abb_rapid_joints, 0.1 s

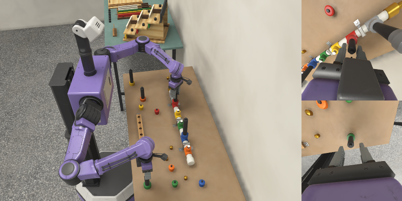R joints 134 107 50 126 39 122 -28, 355 -429 941, 0 0 -100, 16 -99 0, 48. L joints 88 39 90 96 -57 -108 -125, 521 142 939, 0 -1 -100, 59 80 -1, 34. Torso joints 746. Base. Camera 435 -1176 2146, -4 72 -69, 100 2 -4
T_ROB_R: MoveAbsJ [133.9,107.1,49.6,126.2,39.4,122.1,-28.4], vmax, fine, tool0;
T_ROB_R: g_MoveTo 47.5;
T_ROB_L: MoveAbsJ [87.9,39.1,90.4,95.8,-56.8,-108.2,-125.1], vmax, fine, tool0;
T_ROB_L: g_MoveTo 34.3;
Set_torso [745.9];
Set_base [0.0,0.0,0.0];

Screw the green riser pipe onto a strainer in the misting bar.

T_ROB_R: MoveAbsJ [133.9,107.2,49.3,126.2,39.4,121.6,-28.2], vmax, fine, tool0;
T_ROB_L: MoveAbsJ [89.2,39.1,88.6,95.8,-56.8,-106.6,-112.4], vmax, fine, tool0;
Set_torso [748.0];
